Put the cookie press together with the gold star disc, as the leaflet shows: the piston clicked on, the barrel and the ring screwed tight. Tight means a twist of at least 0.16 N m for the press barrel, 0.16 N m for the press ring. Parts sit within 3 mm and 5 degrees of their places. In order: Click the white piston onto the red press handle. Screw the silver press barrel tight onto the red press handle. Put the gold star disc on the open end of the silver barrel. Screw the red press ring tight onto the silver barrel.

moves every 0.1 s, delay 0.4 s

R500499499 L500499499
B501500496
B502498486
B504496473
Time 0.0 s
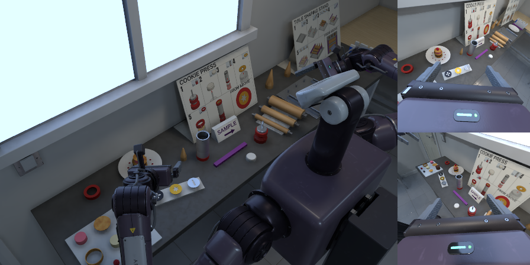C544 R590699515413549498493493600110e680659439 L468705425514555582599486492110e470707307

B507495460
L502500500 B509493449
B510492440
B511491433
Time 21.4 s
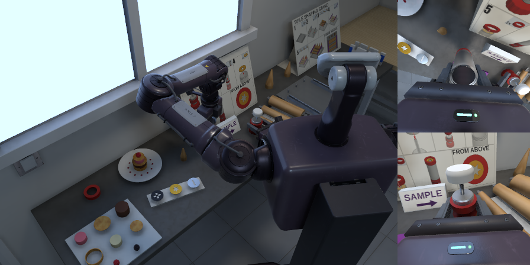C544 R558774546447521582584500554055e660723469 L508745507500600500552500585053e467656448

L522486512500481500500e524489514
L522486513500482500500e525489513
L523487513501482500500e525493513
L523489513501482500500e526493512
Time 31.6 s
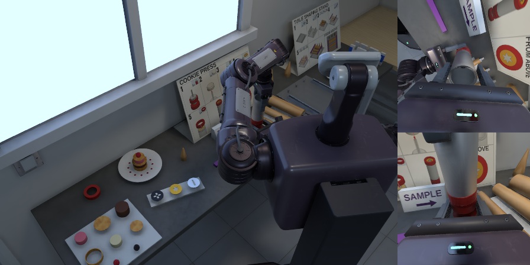C544 R559774546447521582584500554055e660723469 L561747543500600500458500591064e528662476

L499500498500449499500e504502500
L499500497500449500500
L499499497500460500500
L498499497500481500500
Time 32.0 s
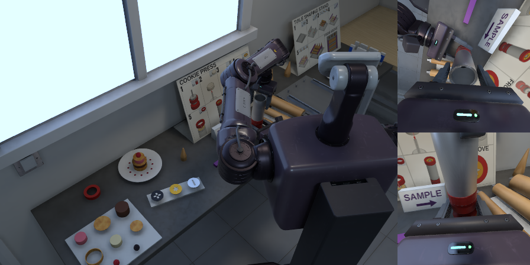C544 R559774546447521582584500554055e660723469 L561747542500600500410500543064e528662476

hold
L499500497
L499500498500501500484
hold
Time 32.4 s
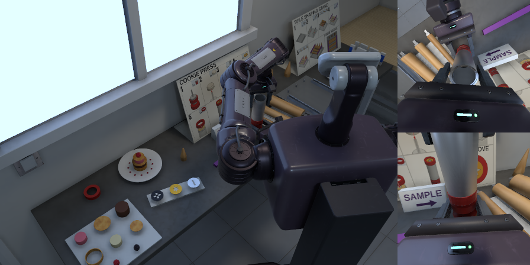C544 R559774546447521582584500554055e660723469 L561747543500600500402500480064e528664476

hold
hold
hold
hold
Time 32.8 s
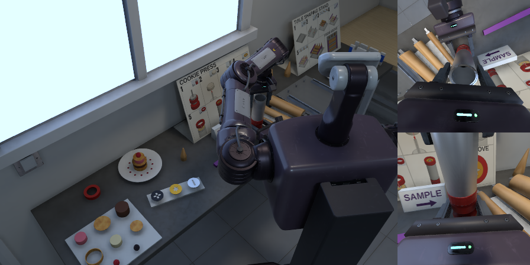C544 R559774546447521582584500554055e660723469 L561747543500600500402500479064e528664476

L499499497500512500500
L499499497500533500500
L499499497500548500500
L499499497500552500500e503488497
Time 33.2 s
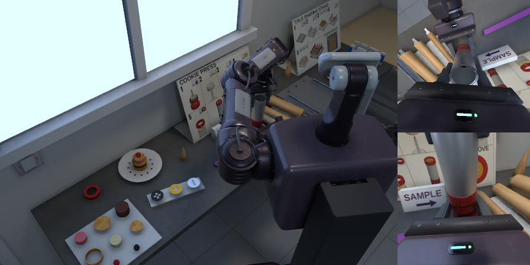C544 R559774546447521582584500554055e660723469 L561747543500600500402500480054e528664476

L498500497500553500500
L498500497500553500500e503494498
L498500497500552501500e504499499
L498500498500552501500e505503500
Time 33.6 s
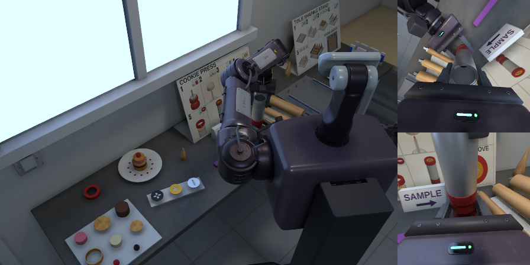C544 R559774546447521582584500554055e660723469 L561747543500600500405500533054e528662476

L498500498500553501500e504503500
L498500498500553500500e504505501
L497500498500552500500e503505501
L497500499501552500500e503504501
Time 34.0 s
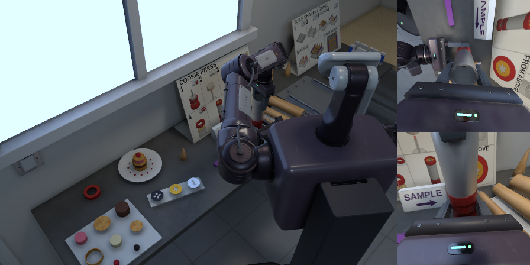C544 R559774546447521582584500554055e659723469 L561747542500600500459500591054e528657475

R500499499501500500500 L498500499501553501500e504503500
L498500499501553501500e504502500
L498500499501553500500e504503501
R500499498 L498500499501553500500e504506502
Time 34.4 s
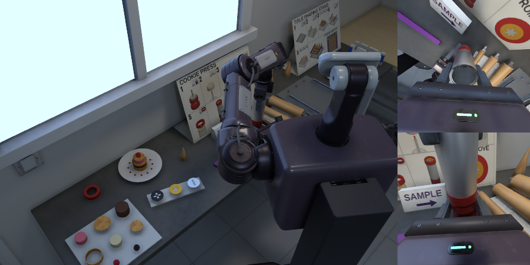C544 R559774546447521582584500554055e659723469 L561747542501600499547500588054e528658475

L498500499501552500500e504504501
L498500499501552500500e505504501
L499500499501553500500e505505501
L499500499501553500500e505504501
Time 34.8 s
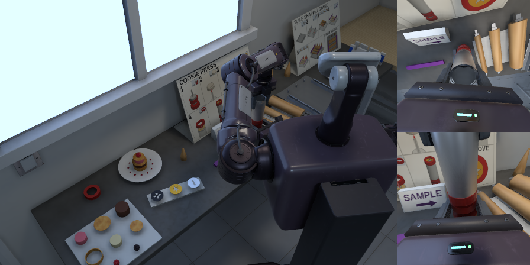C544 R559774546447521582584500554055e659723469 L561747542500600500593500536054e528657475

L499500499501553500500e504504501
L499499499501553500500e504504501
L499499499501552500500e505504501
L500499499500552500500e505503500
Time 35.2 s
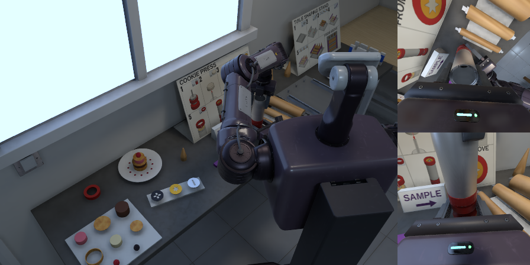C544 R559774546447521582584500554055e660723469 L561747542500600500590500457054e528658475

L500499499500553500500e505503500
L500499498501553500500
L500499498501553500500e505497499
L500500498500553500500
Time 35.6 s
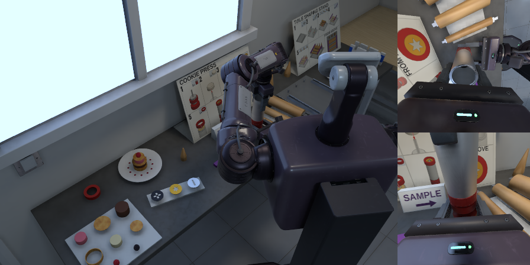C544 R559774546447521582584500554055e660723469 L561747542500600500531500405054e528658475

L500500498500540500500
L500499498500519500500
hold
hold
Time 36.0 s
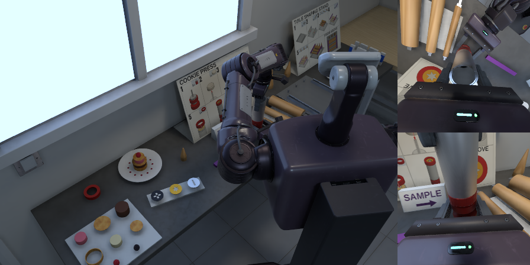C544 R559774546447521582584500554055e660723469 L561748542500600500452500412054e529656474

L499499498500500500514
L499499498500500500511
hold
hold
L499500498500496500500
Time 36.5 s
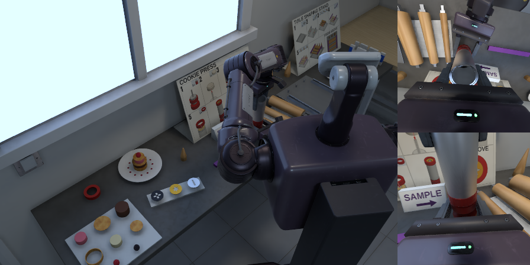C544 R559774546447521582584500554055e660723469 L561748542500600500430500428054e530654474

L499500498500477500500
L499499498501457500500
L498499498501449500500
L498500498500448500500
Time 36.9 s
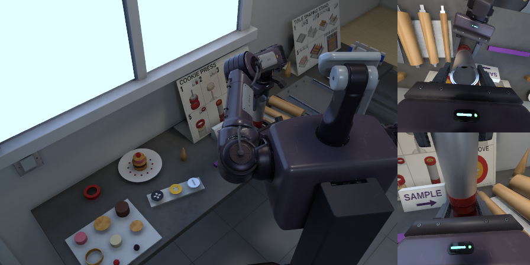C544 R559774546447521582584500554055e660723469 L561747542500600500431500428065e530654474

L498500498500447500500
L499499498500447500500
L498499498500448500500
L499500497500448500500e502508501
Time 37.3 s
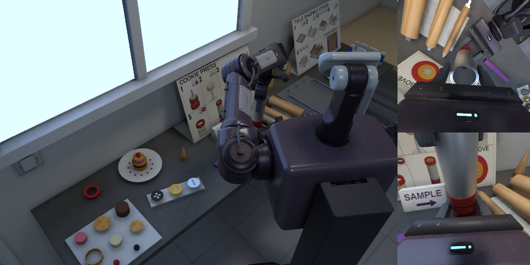C544 R559774546447521582584500554055e660723469 L561747542500600500487500401065e529657475

L499500497501448500500e502502500
L499499498501448500500e503502500
L499499498500447500500e504503500
L499499497500447499500e504504501
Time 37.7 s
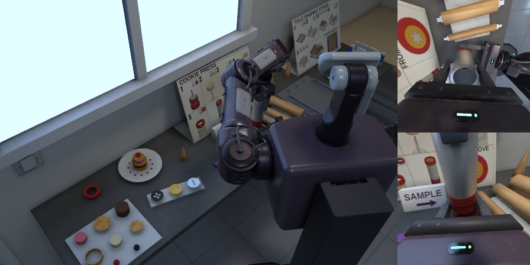C544 R559774546447521582584500554055e660723469 L561748543500600500563500423065e529663476

L499499497500448500500e505503500
L498500498500448500500e505503500
L499499498500448500500e504503500
L499499497500447500500e504503500
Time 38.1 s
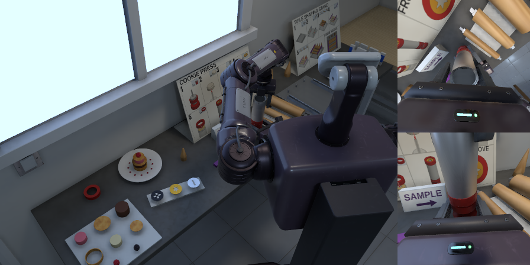C544 R559774546447521582584500554055e660723469 L561748542500600500600500492065e528663476

L499499497500447500500e504502500
L499499498500447500500e504503500
L499500498500447500500e504504500
L499500497500448500500e504503500
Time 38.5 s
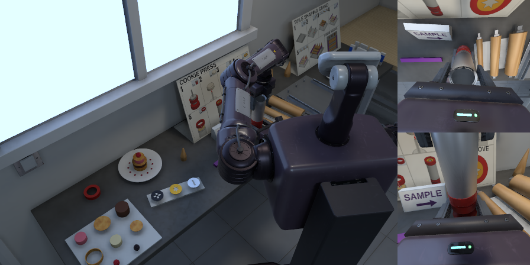C544 R559774546447521582584500554055e659723469 L561747542500600500575500567065e528663476

L499499497500448500500e504502500
L499499497500447500500e504503500
L499500497500447500500e505503500
L499499498500447500500e505503500
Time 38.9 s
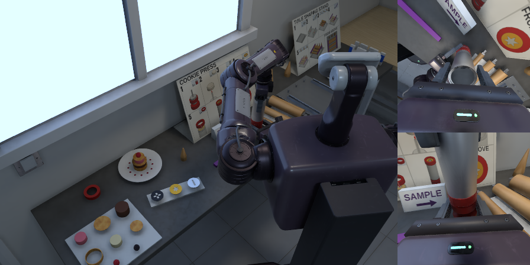C544 R559774546447521582584500554055e660723469 L561748542500600500493500600065e528663476

L499499498500448500500
L499500497500448500500e503503500
L498500497500447500500
L498499498500451500500e503507501
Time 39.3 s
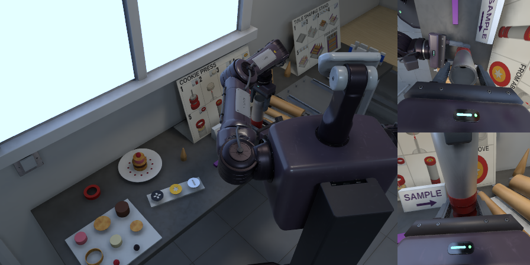C544 R559774546447521582584500554055e660723469 L561748542500600500430500571065e528663476

L499500497500470499500
hold
L499500497500499500500
L499499498500500500484
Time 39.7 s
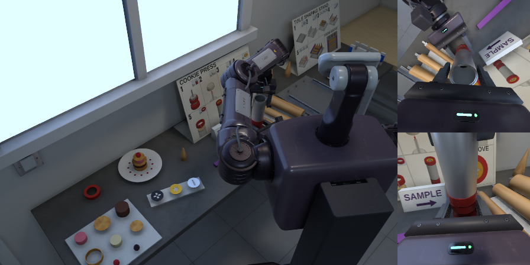C544 R559774546447521582584500554055e660723469 L561747542500600500400500499065e528664476

hold
hold
L499500497
hold
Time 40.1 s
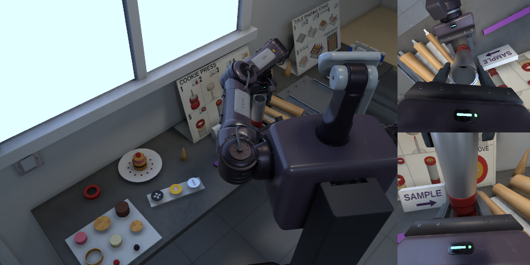C544 R559774546447521582584500554055e660723469 L561748542500600500402500481065e528664476

hold
L499500497500504500500
L499500497500522500500
L499500497500542500500
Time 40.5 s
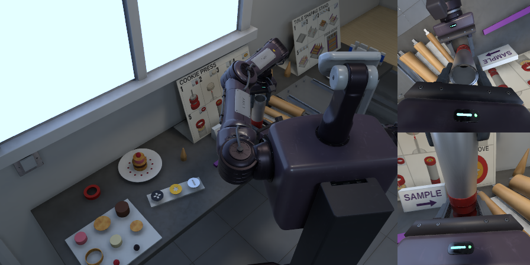C544 R559774546447521582584500554055e659723469 L561747543500600500402500481054e528664476

L499500497500550500500
L498500497500552500500e504489497
L498500497500552500500
L498500497500551501500e505498499
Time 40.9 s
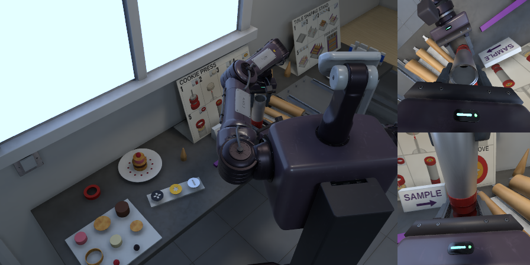C544 R559774546447521582584500554055e659723469 L561747543500600500400500505054e528664476

L498500498500552501500
L498500498500552500500e504505501
L498500498500552500500
L497500499500552500500e504503500
